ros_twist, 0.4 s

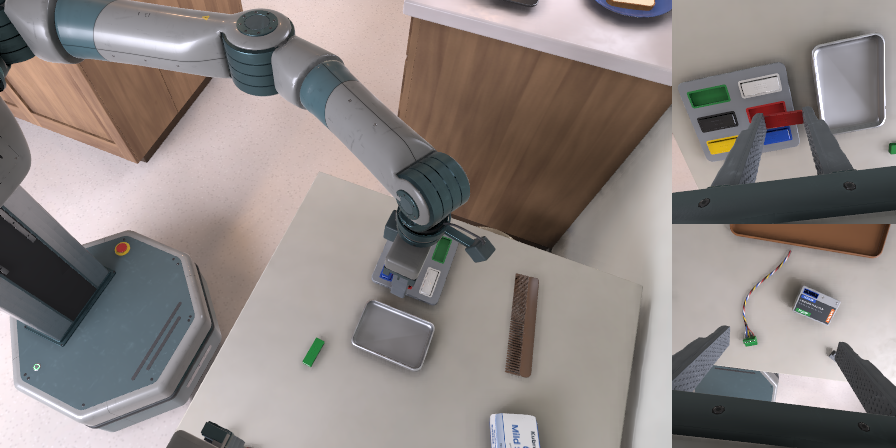R 698 -225 158, 0 0 -100, 0 -100 0, 128. L 801 184 45, -1 -1 -100, -5 -100 1, 45. Camera 834 -151 791, -21 44 -87, 92 40 -1

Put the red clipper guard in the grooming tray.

right_twist: {linear: {x: 0.000, y: 0.000, z: 0.000}, angular: {x: 0.00, y: 0.00, z: 0.00}}
right_gripper: {position: 0.128}
left_twist: {linear: {x: 0.004, y: 0.024, z: -0.020}, angular: {x: 0.02, y: 0.00, z: 0.05}}
left_gripper: {position: 0.035}
